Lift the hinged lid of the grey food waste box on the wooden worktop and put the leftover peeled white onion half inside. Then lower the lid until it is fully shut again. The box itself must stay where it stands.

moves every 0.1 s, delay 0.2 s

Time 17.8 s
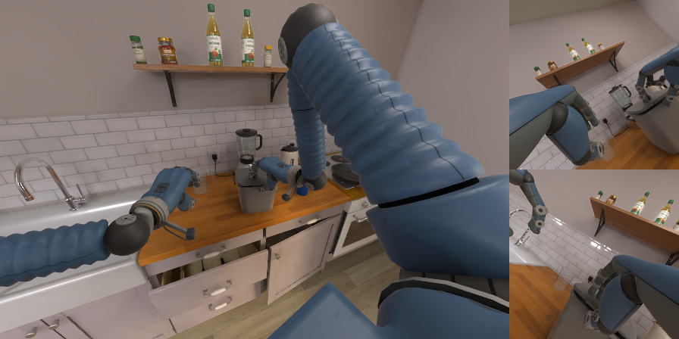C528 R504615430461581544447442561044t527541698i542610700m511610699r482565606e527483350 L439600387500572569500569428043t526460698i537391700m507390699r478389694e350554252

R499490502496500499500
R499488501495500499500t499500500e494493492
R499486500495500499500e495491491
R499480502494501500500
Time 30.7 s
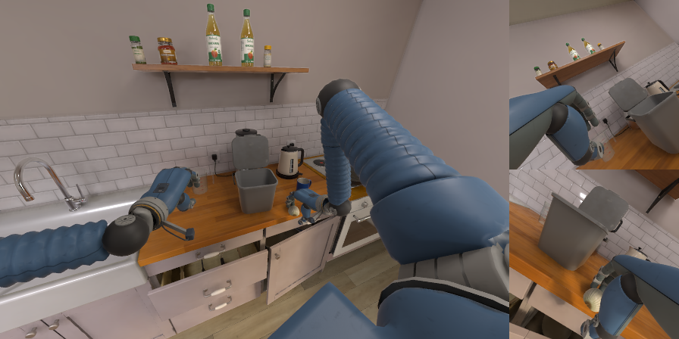C528 R558667432488595530464467587086t526519698i542631700m511631699r482565606e558513372 L438600387500572569500569428043t526460698i537391700m507390699r478389694e350554252

R498496503t500508500i500492500m500492500
R497496506i500488500m500488500
R496495507
R497496505t500504500
R498496503t500503500
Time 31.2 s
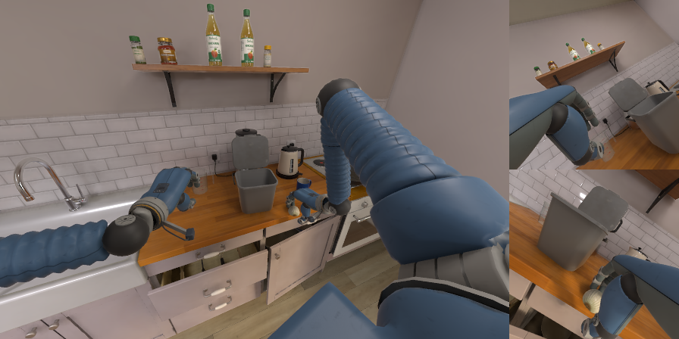C528 R558667434488595530464467587074t526525698i542624700m511624700r482565606e557513372 L438600387500572569500569428043t526460698i537391700m507390699r478389694e350554252

R499496502t500503500
R499497501i500498500m500498500
R499497500t500505499i500497499m500497499r500500497
Rt500501499i500500499m500500501r500500501
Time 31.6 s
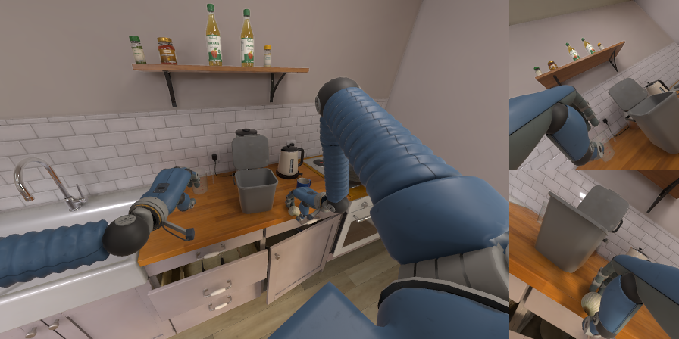C528 R557666436488595530464468587064t526529698i542619700m511619699r482565606e557512371 L438600387500572569500569428043t526460698i537391700m507390699r478389694e350554252

Ri500501500m500501501r500500501
Rm500501500
hold
hold
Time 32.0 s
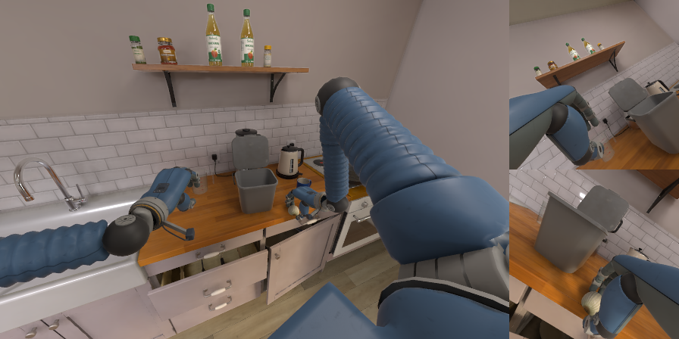C528 R557666436488595530464467587062t526531698i542619699m511619700r482564606e557512371 L438600387500572569500569428043t526460698i537391700m507390699r478389694e350554252

R499497500t500508500i500492500m500491500
R499496501499500500500t500512500i500488500m500489500
R498494503496500499500t500500501i500499500m500501500
R497493504493500497500t500499500i500502500m500504500r500500498
R496491505491500496500t500501499i499503499m500503499r500500495
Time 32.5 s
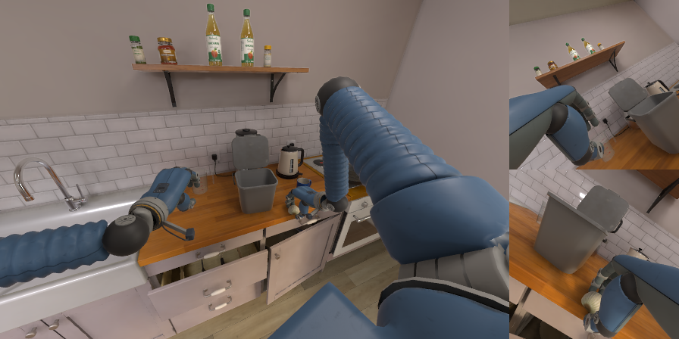C528 R557666436488595530464468588047t526538698i542611700m511610699r482565607e557512371 L438600387500572569500569428043t526460698i537391700m507390699r478389694e350554252

R497489506490500495500t501513498i499492499m500491499
R497489506490500495500m500491499r500500495e488485493
R497487507491500495500r500500495e491487493
R496487508492500496500e494488494
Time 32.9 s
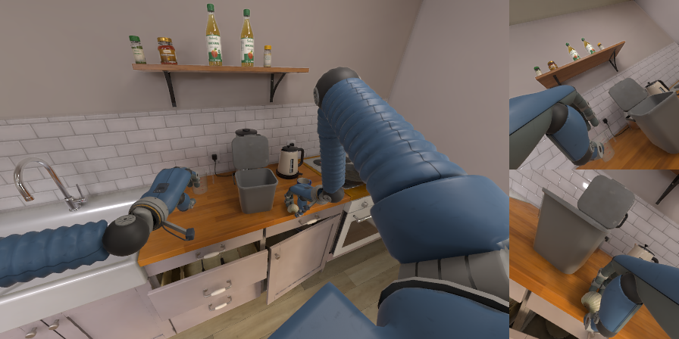C528 R556664437492598519463479590047t527538697i541611699m511610699r482565602e554507369 L438600387500572569500569428043t526460698i537391700m507390699r478389694e350554252

R496486507493500497500t500504500i500497500m500499500r500501496e498489494
R498487505495500497500m500498500r500501496e500492496
R498488504497500498500t500503500i500497500m500498500r500501496e501494497
R499492502t500505499i500496499m500496499r500501496e501499500
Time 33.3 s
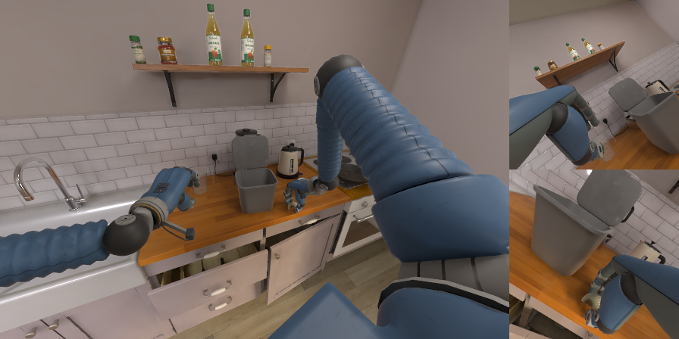C528 R555661440496600509462490592034t527547697i541606699m511607698r482565597e553501366 L438600387500572569500569428043t526460698i537391700m507390699r478389694e350553252

R499494501t500506499i500496499r500502497e500504502
R500496499500500500500t500501500i500498500m500498500
Rt500497501m500500501r500502499
Rt500498501r500501500
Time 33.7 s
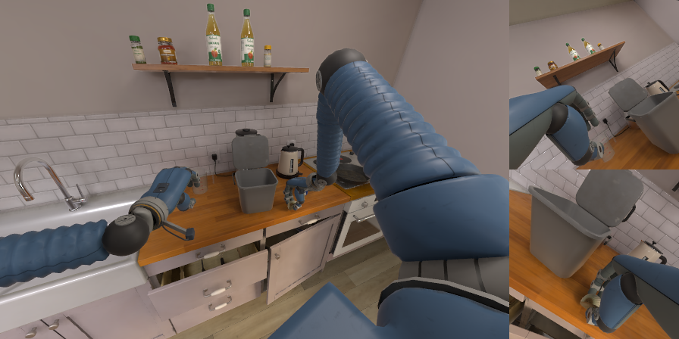C528 R555659441497600507462493592027t527550696i541603699m511603698r482567592e553498365 L438600387500572569500569428043t526460698i537391700m507390699r478389694e350553252

R499498498r500500501
Rt500501500i500499500m500499500
Rt500502500i500498500
Rm500498500r500500501
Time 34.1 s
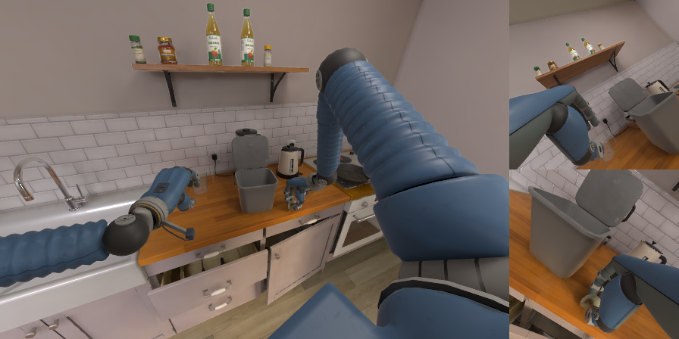C528 R555659441497600506462493592029t527548697i541603699m511603699r482568592e553498365 L438600387500572569500569428043t526460698i537391700m507390699r478389694e350553252

hold
R499499498t500502500i500498500
Rt500503499m500498500
Rt500504499i500498500r500500499
